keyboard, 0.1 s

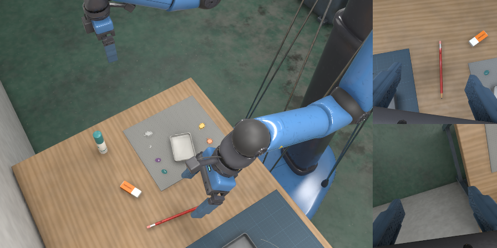R -241 819 803, 0 100 0, 41 0 -91, 94. L 10 841 349, -50 85 -17, -21 7 97, 94. Camera 1019, -1 84 54, 100 1 0

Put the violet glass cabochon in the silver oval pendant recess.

R> d6 f1 s7 q3 j1 x14
